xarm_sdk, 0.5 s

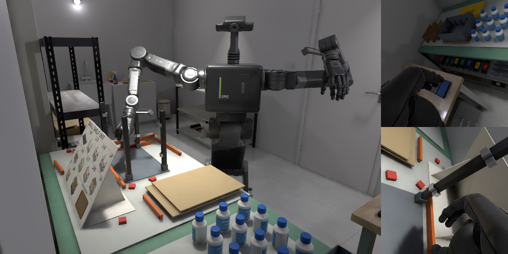R 253 -523 137, 15 -20 -97, 98 15 12, 37, tips 15 21 124, 23 73 125, 6 73 126, -10 41 66, -21 39 60. L 297 370 407, 0 0 -100, -100 0 0, 96, tips 15 12 123, 21 -106 124, 4 -106 125, -13 -107 122, -28 -104 102. Base. Camera 1389 -108 598, -95 -8 -30, -8 100 0
right.set_servo_cartesian([253.4, -523.4, 136.5, 173.2, 12.6, 97.3])
right.set_gripper_position(331)
right.move_thumb(14.8, 20.6, 124.4)
right.move_index(23.3, 73.0, 125.2)
right.move_middle(6.2, 73.0, 125.6)
right.move_ring(-9.5, 40.5, 65.7)
right.move_little(-21.2, 38.8, 59.6)
left.set_servo_cartesian([296.5, 369.7, 406.7, -179.8, 0.2, -90.3])
left.set_gripper_position(850)
left.move_thumb(15.1, 12.0, 123.1)
left.move_index(21.1, -105.7, 124.2)
left.move_middle(4.0, -106.2, 125.3)
left.move_ring(-12.5, -106.9, 121.5)
left.move_little(-28.1, -104.4, 102.2)
base.move(0.0, 0.0, 0.0)

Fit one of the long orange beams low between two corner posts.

right.set_servo_cartesian([305.3, -554.7, 111.8, 165.3, 13.7, 66.4])
right.move_thumb(14.7, 20.7, 124.4)
right.move_index(23.3, 73.0, 125.1)
right.move_ring(-9.6, 40.6, 65.8)
right.move_little(-21.0, 38.8, 59.1)
left.set_servo_cartesian([296.8, 369.5, 406.7, -179.9, 0.2, -90.2])
base.move(-0.1, 0.1, 0.0)
